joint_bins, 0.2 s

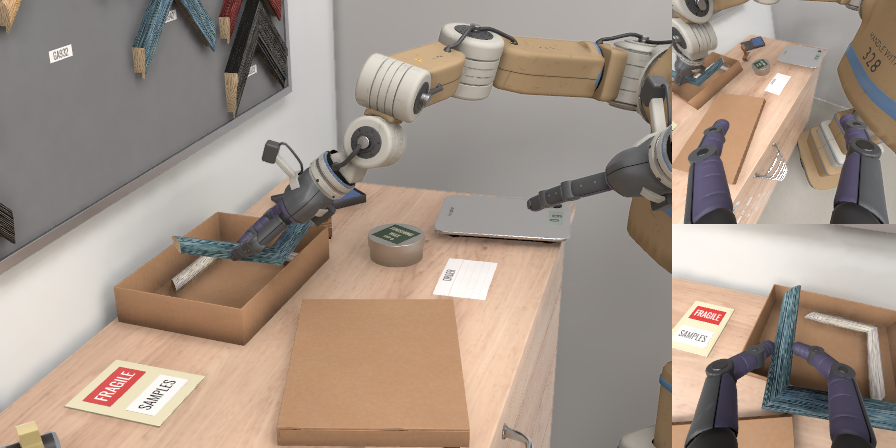R joints 103 8 -101 51 -73 -33 -111, 669 -267 111, 67 -38 -64, -50 -87 0, 18, tips 0 -18 145, 0 16 145. L joints 94 37 -47 96 -84 38 154, 366 93 252, -14 -81 -56, -98 21 -5, 126, tips 0 75 146, 0 -74 147. Torso joints 454. Camera 947 812 605, -33 -86 -39, -93 37 -3

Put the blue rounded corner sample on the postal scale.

128 129 128 130 127 128 129 7 128 128 128 128 128 128 128 128 128 128 128 128 128 255 128 128 128 128 128 128 128
